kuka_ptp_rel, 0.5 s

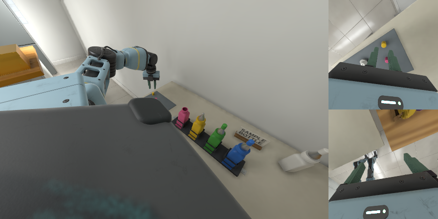R joints 124 80 -87 129 -80 100 -130, 352 -363 251, 0 -1 -100, 0 -100 1, 110. L joints 111 77 -109 58 100 -74 -146, 418 701 79, -1 0 -100, 81 -58 -1, 28. Torso joints 446. Base. Head 58 47. Camera 133 68 560, 36 59 -73, 85 -52 0

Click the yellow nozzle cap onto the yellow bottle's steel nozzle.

R: PTP_REL {A1 -0.01, A2 -0.10, A3 -0.01, A4 -0.07, A5 -0.01, A6 0.01, A7 0.03}
L: PTP_REL {A1 -2.77, A2 -1.00, A3 -0.01, A4 -1.24, A5 1.25, A6 2.60, A7 -0.44}
